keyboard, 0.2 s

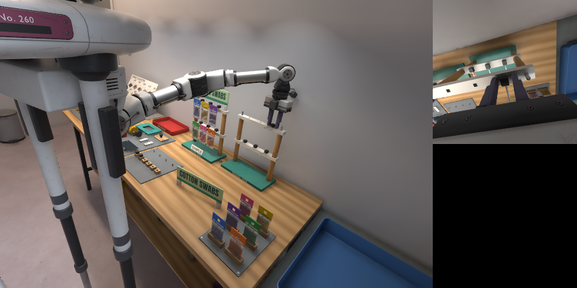R 290 322 886, 0 100 0, 69 0 -72, 30. Base. Camera 1404, 4 45 89, 100 -10 0

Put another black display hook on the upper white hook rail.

> a9 r14 w2 z4
